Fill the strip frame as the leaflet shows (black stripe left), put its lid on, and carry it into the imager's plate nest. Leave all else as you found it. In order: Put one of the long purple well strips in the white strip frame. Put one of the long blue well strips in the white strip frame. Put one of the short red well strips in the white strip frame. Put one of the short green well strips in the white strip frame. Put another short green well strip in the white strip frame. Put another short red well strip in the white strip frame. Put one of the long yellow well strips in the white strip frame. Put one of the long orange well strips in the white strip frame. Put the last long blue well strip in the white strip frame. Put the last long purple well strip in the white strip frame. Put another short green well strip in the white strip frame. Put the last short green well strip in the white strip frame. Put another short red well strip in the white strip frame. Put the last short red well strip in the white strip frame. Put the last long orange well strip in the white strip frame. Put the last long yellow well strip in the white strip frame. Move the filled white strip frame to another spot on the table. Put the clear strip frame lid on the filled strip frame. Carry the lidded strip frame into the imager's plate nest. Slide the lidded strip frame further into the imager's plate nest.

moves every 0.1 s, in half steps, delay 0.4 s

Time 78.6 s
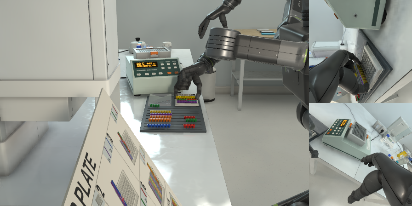C518 R565557656500600500400500503096t515488623i521606624m504606625r487607622l472604602e662510685 L529602574491572431599503490040t514490624i515414625m506456572r490460563l479460558e553547528

L497492494514498498500t500502500
L496490490527498497500
L498488486535498497500e493488440
L498488486538498497500e498476439
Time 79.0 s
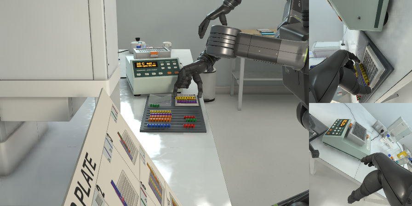C518 R565557656500600500400500503096t515488623i521606624m504606625r487607622l472604602e662510685 L529600575491572431599503490053t515500624i515406626m506456574r490460565l478460559e553545529

L498484486538498497500e503462439
L498486486540498496500e505468435
L496488484538498494500e504486431
L496490484538498494500e502506429
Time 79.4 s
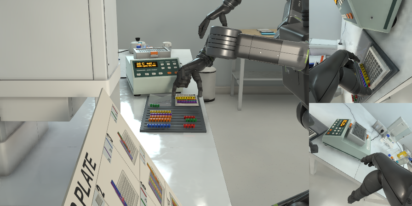C518 R565557656500600500400500503096t515488623i521606624m504606625r487607622l472604602e662510685 L529599574493581442600502491056t515502624i515405625m506456574r490460566l478460559e552544522

L495490486537498495500e502518429
L496490487538498497500e505522429
L498492489538498497500e508524429
L500494489537498495500e508538435
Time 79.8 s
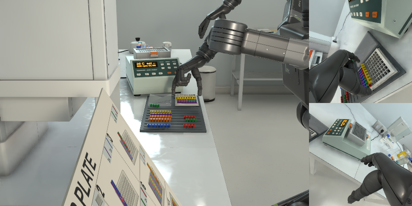C518 R565557657500600500400500503096t515488623i521606624m504606625r487607622l472604602e662510685 L528598573496593465600502493056t515502624i515405625m506456574r490460566l478460559e553539509

L500496492524498497500
hold
hold
hold
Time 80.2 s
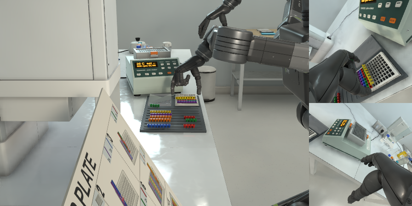C518 R565557656500600500400500503096t515488623i521606624m504606625r487607622l472604602e663510685 L527596571499599489600501495056t515502624i515405625m506456574r490460566l478460559e554543495

hold
L502502496513498502500
L502506493525496501500
L503508492533496500500
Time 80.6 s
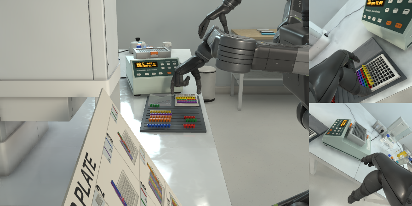C518 R565557656500600500400500503096t515488623i521606624m504606625r487607622l472604602e663511685 L527596571500600500600500495056t515502624i515405625m506456574r490460566l478460559e554547490

L505506490533496500500
L504506493534496501500
L504506493534494501500
L503508492533496500500
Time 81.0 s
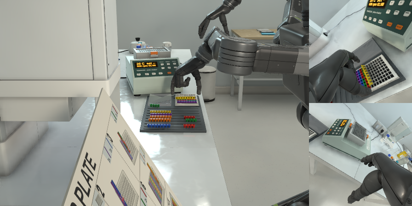C518 R565557657500600500400500503096t515488623i521606624m504606625r487607622l472604602e663511685 L527597571500600507600501497056t515502624i515405625m506456574r490460566l478460559e555549487

L503508492530496500500
L502512493520498501500e516524471
L501514499e507512487
L500512500503500500500
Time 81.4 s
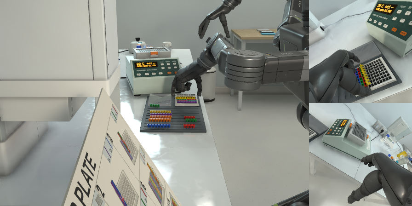C518 R565557656500600500400500503096t515488623i521606624m504606625r487607622l472604602e663511685 L528598571499596529600501500056t515502624i515405625m506456574r490460566l478460559e558556477

L500508500
hold
hold
hold
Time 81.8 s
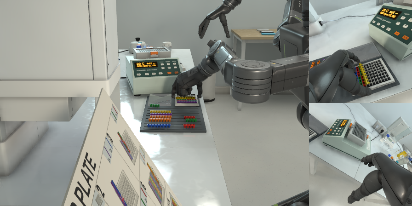C518 R565557656500600500400500503096t515488623i521606624m504606625r487607622l472604602e663511686 L528600570498591542600501502056t515502624i515405625m506456574r490460566l478460559e561561471

Lt500495500i500506500
Lt500489500i500511500
Lt500496500i500504500m500500499r500500499
Li500501500m499500500r501500500
Lt500498500i500504500m500500499r500500499
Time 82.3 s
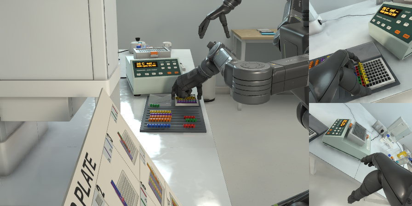C518 R565557656500600500400500503096t515488623i521606624m504606625r487607622l472604602e663510686 L528601571499591542600501502056t515501624i515405625m506456574r490460566l478460559e562562471

Lt500496500m500500498r500499498l501500499
Lm500500497r500500497l501500498
L501494499t500495500m500500497r500500497
L501492499493500501500m500500497r500500498l500500498
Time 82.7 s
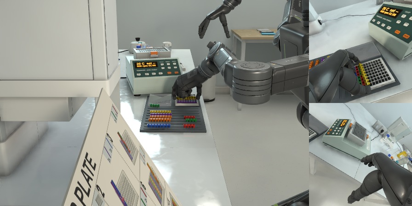C518 R565557656500600500400500503096t515488623i521606624m504606625r487607622l472604602e663510686 L528601571498591542600501502048t515496624i515411625m506456574r490460566l478460559e562562471

L501488501479500501500t500496500r500499498
L501490504467502500500i500504500
L501490507465502500500
L503494509465502500500
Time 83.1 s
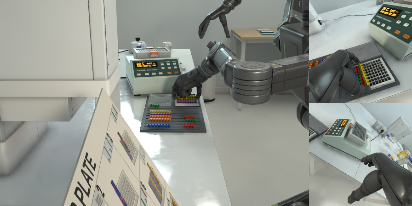C518 R565557656500600500400500503096t515488623i521606624m504606625r487607622l472604602e663510686 L528601571498591542600501502046t515495624i515412625m506456571r490460563l479460557e562562471

L501496507463502502500e478458562
L501496507463502502500
L501496507463502502500
L503498506462502500500
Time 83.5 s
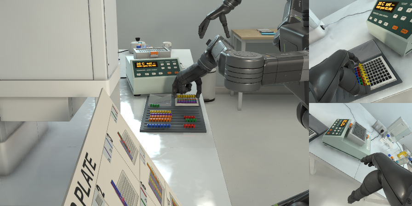C518 R565557657500600500400500503096t515488623i521606624m504606625r487607622l472604602e663510686 L528600571499597523600501501046t515495624i514412625m506456569r490459561l479460556e558556479

L503500506462502500500
L501498507463502502500
L501500507465502500500
L503498506465502500500
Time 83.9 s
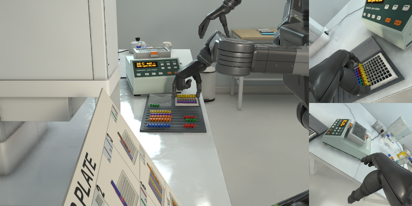C518 R565557657500600500400500503096t515488623i521606624m504606625r487607622l472604602e663510686 L528600572498600499600502499046t515495624i514412625m506456569r490459561l479460556e554549491

L503500506463502502500e499478566
L503500506463502502500e504472568
L501502507463502502500e509462571
L501500504470502500500
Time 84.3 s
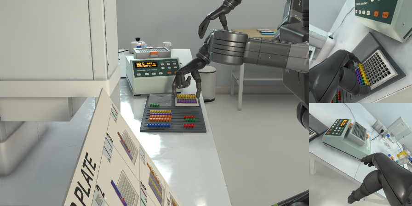C518 R565557656500600500400500503096t515488623i521606624m504606625r487607622l472604602e662510685 L528600572498597474600502497046t515495624i514412625m506456569r490459561l479460556e552545503

Le507480534
hold
hold
hold
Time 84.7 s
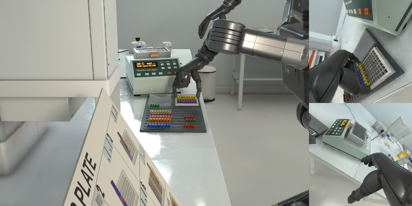C518 R565557656500600500400500503096t515488623i521606624m504606625r487607622l472604602e662510685 L528600573497587452600501495046t515495624i514412625m506456569r490459561l479460556e552540516

L503500500
L503504500
L503508500
L501510499
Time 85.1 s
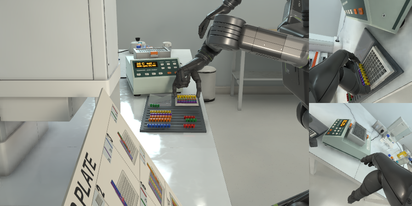C518 R565557656500600500400500503096t515488623i521606624m504606625r487607622l472604602e662510685 L528600573496585448600501495046t515495624i514412625m506456569r490459561l479460556e553537520

hold
L500502497
hold
hold
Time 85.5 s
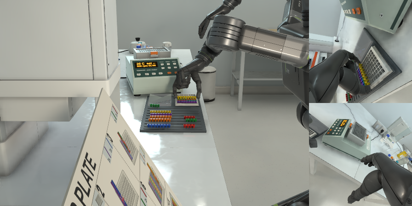C518 R565557657500600500400500503096t515488623i521606624m504606625r487607622l472604602e662510685 L528601573496585448600501495046t515495624i514412625m506456569r490459561l479460556e553538520

Lt500498500i501502500
Lt500499500i500499500
Lt500501500
Lt500502500i499498500
Lt500503500i500498500
Lt500503500i500497500
Lt500504500i500495500m500500502r500500502l500500501
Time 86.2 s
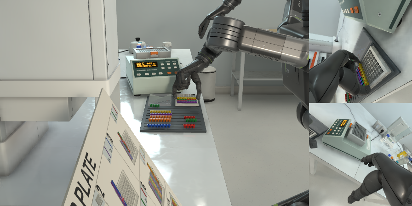C518 R565557656500600500400500503096t515488623i521606624m504606625r487607622l472604602e662510685 L528602573496586448600501495047t515496624i515411625m506456569r490459561l479460556e553538520

Li500496500m500500503l500500502
Lm500500504
Li501500500r500500502l500500502
L501494499m500500502
